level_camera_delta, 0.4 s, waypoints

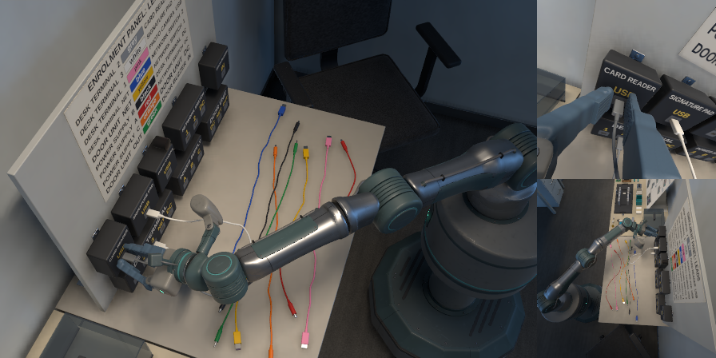R -305 1064 551, -85 33 40, 37 -15 92, 22. Base. Camera 1254, -1 82 57, 100 1 0

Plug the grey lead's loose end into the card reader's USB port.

R512481494501497499500 B500500500
